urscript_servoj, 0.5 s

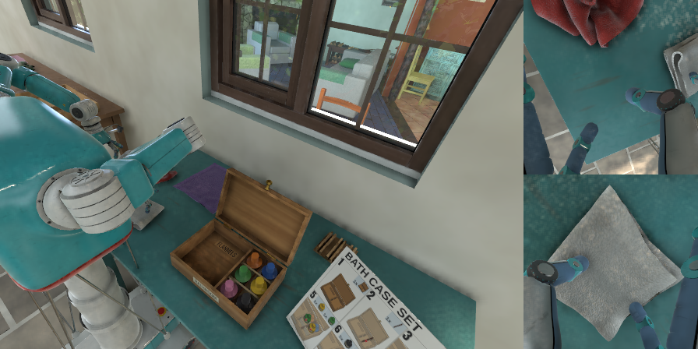R joints 94 1 -108 96 84 -54 14, 259 61 42, -1 1 -100, -19 98 1, 63, tips 0 -38 123, 96 0 109, 0 38 123, -96 0 108. L joints 59 89 -82 138 -101 53 2, 297 297 138, 5 -25 -97, 49 -84 24, 45, tips 0 29 123, 96 0 108, 0 -29 124, -96 0 109. Torso joints 512. Base. Camera -80 -699 811, 67 42 -61, 59 -80 10
servoj([1.6342, 0.0179, -1.8853, 1.6738, 1.4667, -0.9511, 0.2364]) # right
rq_move(127) # right
set_thumb([0.000, -0.038, 0.123]) # right
set_index([0.096, 0.000, 0.109]) # right
set_middle([0.000, 0.038, 0.123]) # right
set_ring([-0.096, 0.000, 0.108]) # right
servoj([1.0288, 1.5602, -1.4298, 2.3999, -1.7595, 0.9178, 0.0309]) # left
rq_move(164) # left
set_thumb([0.000, 0.029, 0.123]) # left
set_index([0.096, 0.000, 0.108]) # left
set_middle([0.000, -0.029, 0.124]) # left
set_ring([-0.096, 0.000, 0.109]) # left
set_torso([0.512])
set_base([0.000, 0.000, 0.0000])

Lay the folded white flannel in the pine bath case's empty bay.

servoj([1.6152, 0.0058, -1.8995, 1.6535, 1.4539, -0.9433, 0.2335]) # right
rq_move(126) # right
set_index([0.097, 0.000, 0.108]) # right
set_middle([0.000, 0.039, 0.123]) # right
set_ring([-0.096, 0.000, 0.109]) # right
rq_move(163) # left
set_thumb([0.000, 0.030, 0.123]) # left
set_index([0.096, 0.000, 0.109]) # left
set_base([0.000, 0.000, 0.0004])
